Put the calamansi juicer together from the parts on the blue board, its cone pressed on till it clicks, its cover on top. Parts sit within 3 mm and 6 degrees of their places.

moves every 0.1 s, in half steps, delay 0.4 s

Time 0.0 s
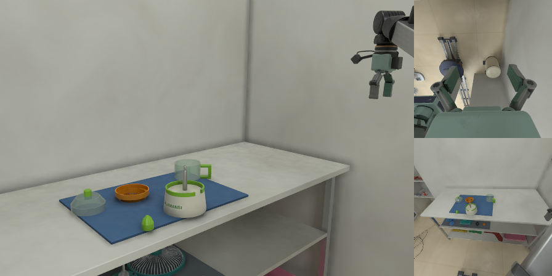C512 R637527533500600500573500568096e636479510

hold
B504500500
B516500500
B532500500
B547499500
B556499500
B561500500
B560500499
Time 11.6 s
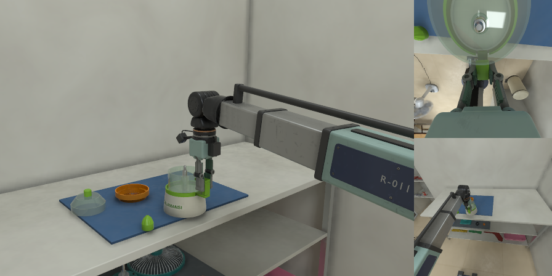C512 R498586490500600500566500575021e513532470

hold
R500494500
R500488500
R500470500
R500452500
R496430502
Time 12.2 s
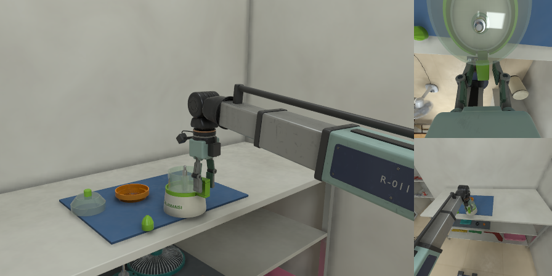C512 R498586490500600500566500575040e513532470

R489414509
R469410526
R448422547500500500496
R422450568
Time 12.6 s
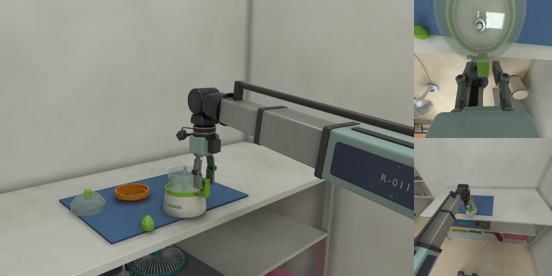C512 R498581490500600500566500575040e513527470

R404480585500500500492
R393508592
R389530595500500500496
R389546595
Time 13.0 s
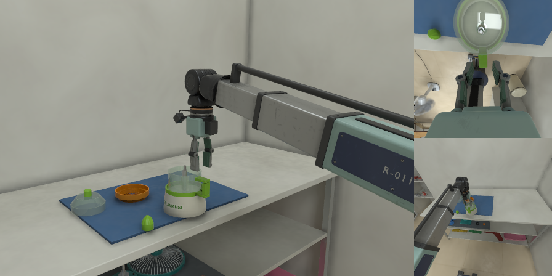C512 R493568495500600500566500575040e506516476

R391558593
R395566592
R398572588
R402578585
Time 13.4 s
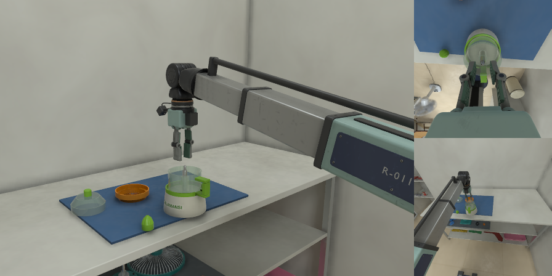C512 R478569508501600500566500575028e491518491

R407582580
R420582569
R436576555
R460558533
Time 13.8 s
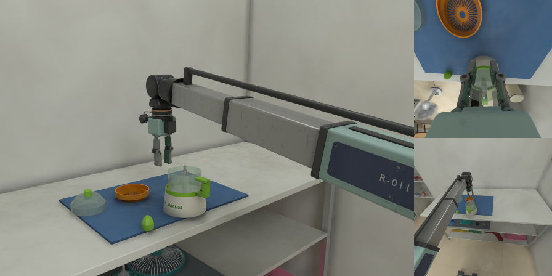C512 R462579522501600500566500575028e475526505

R478538519
hold
R496508502
hold
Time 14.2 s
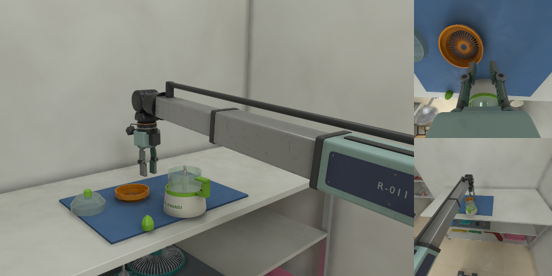C512 R450591533501600500566500575028e465537514

R500502500
hold
hold
hold
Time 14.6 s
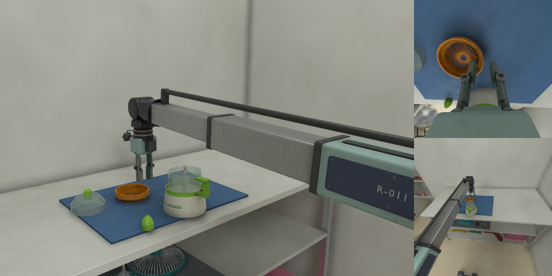C512 R448595534500600500566500575028e464539515

R500504500
R500512500
R500526500
R502538500
R502540500
R500532500
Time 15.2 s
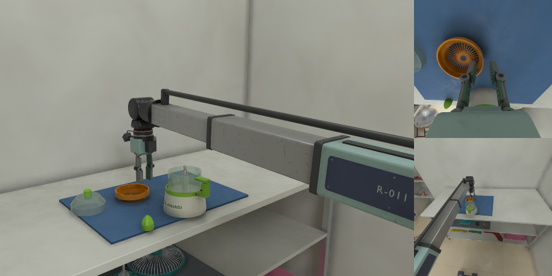C512 R448595534500600500566500575028e464540515

R500520500
hold
hold
R500500500500500502472
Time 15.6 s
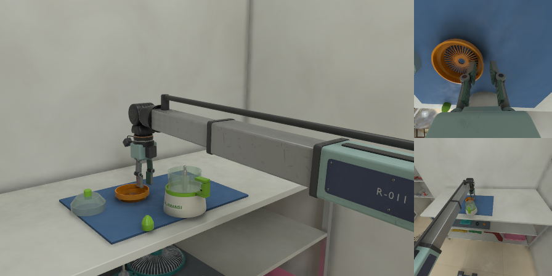C512 R448601534500600500566500575028e464544515

hold
hold
R500500500500500500500
hold
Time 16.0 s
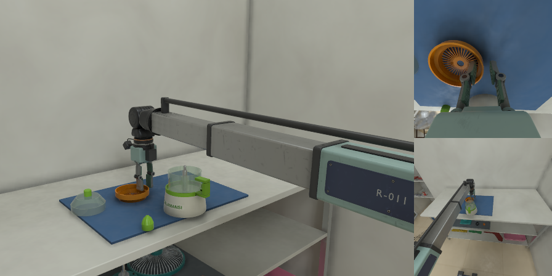C512 R448602534500600500566500575028e464545515

hold
hold
hold
R500494500
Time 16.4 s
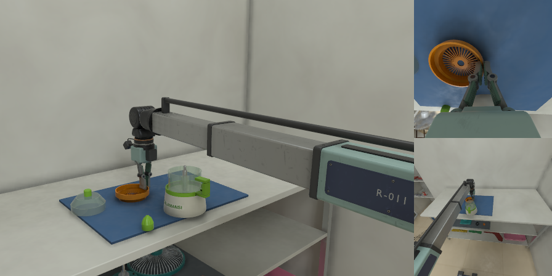C512 R448602534500600500566500575003e465545515

R500486500
R502464498
R506440497
R517410492
R532388484
R553378475
R570378465
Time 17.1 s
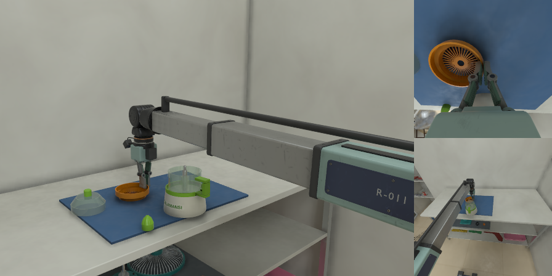C512 R448599534500600500566500575003e465542515

R587388457
R601402451
R612416445
R620430442
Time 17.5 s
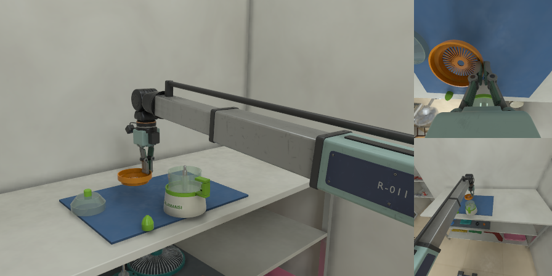C512 R453583532500600500566500575003e471526512

R625448440
R623466440
R612490447
R589510456
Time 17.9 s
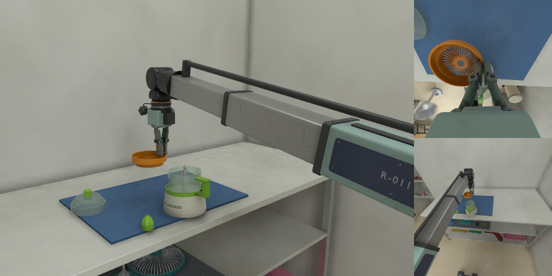C512 R468568525500600500566500575003e486514503

R559520470
R532520484
R513514494
hold
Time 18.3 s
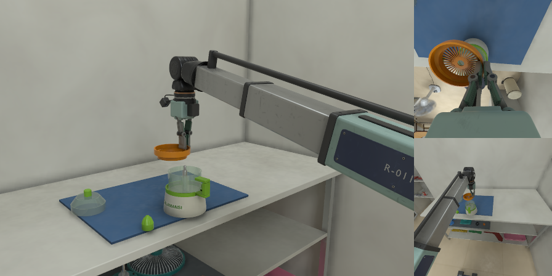C512 R486563516500600500566500575003e502511494

hold
hold
hold
R500506498
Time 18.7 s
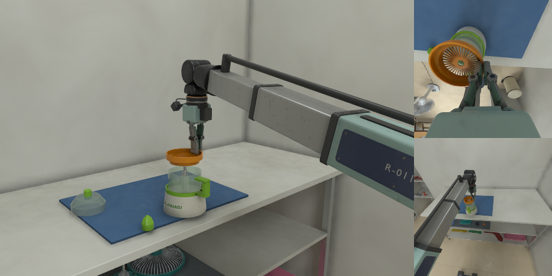C512 R492566513500600500566500575003e506514492

R500514498
R500528498
R500540500
R500544500
R500538500
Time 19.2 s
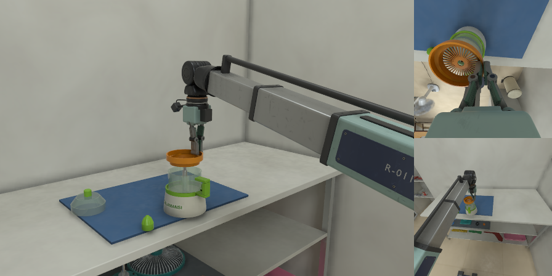C512 R492566513500600500566500575003e506514492

R500528500
R500520500
hold
hold
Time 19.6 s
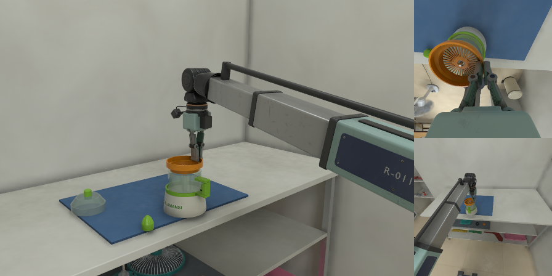C512 R492572513500600500566500575003e506520492

hold
R502502500
hold
hold
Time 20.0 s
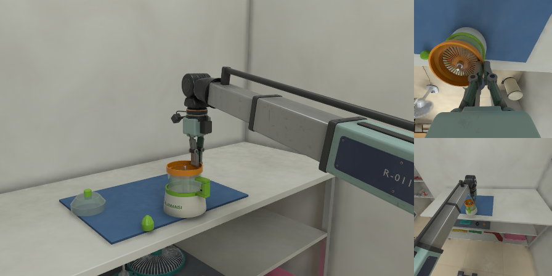C512 R492575513500600500566500575003e506522492

R500502500500500500512
hold
hold
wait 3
R500494500
